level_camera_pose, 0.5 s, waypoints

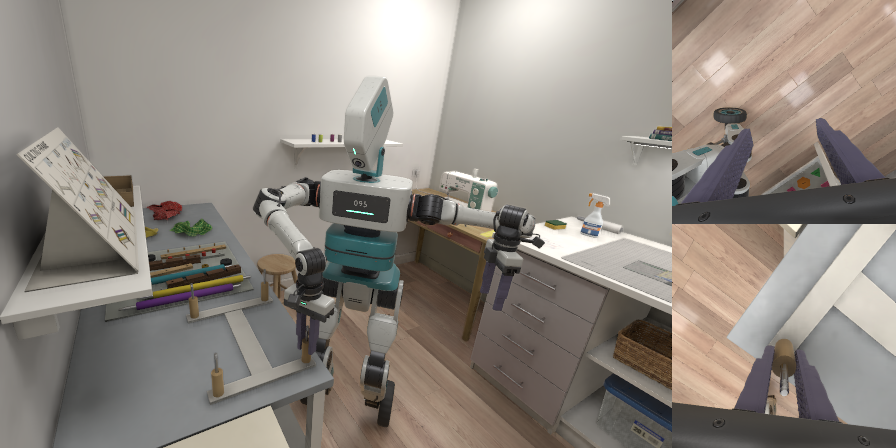R -36 644 752, 0 100 0, -86 0 51, 25. L 507 535 881, 0 100 0, 0 0 -100, 80. Base. Camera 709, 2 35 94, 100 -7 0
R491661438500600500414500551025 L627634470500600500500500400080 B500500500

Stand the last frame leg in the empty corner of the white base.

R491663438500600500414500551044
